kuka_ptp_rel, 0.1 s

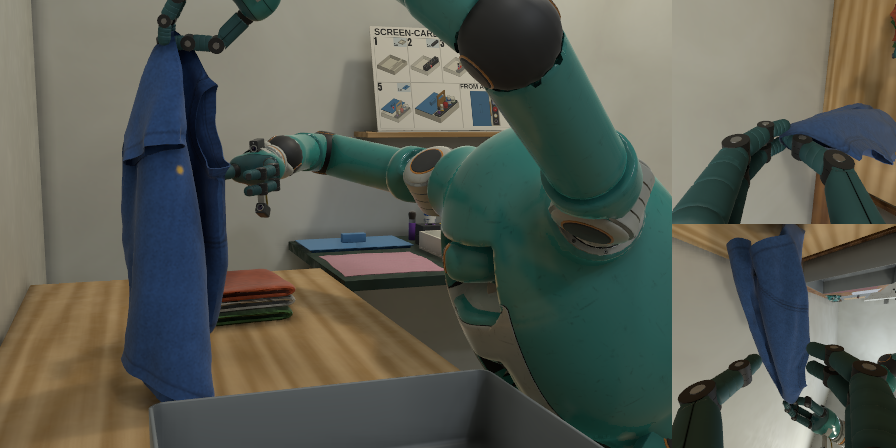R joints 81 94 -41 135 53 -10 -43, 502 -80 262, 54 83 -11, -84 55 1, 49, tips 0 -33 145, 12 32 147, -12 32 147. L joints 147 66 -65 95 -95 76 -119, 592 66 453, 76 -35 -55, -60 -6 -80, 0, tips 0 6 146, 12 -1 147, -12 -4 148. Torso joints 351. Base. Camera 686 1007 357, -30 -94 -14, -95 30 0

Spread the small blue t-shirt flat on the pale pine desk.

R: PTP_REL {A1 -0.98, A2 0.06, A3 1.19, A4 0.54, A5 -0.82, A6 -0.84, A7 1.14}
R: GRIP(48.1)
L: PTP_REL {A1 0.24, A2 -0.45, A3 -0.13, A4 -0.21, A5 -0.49, A6 0.47, A7 2.97}
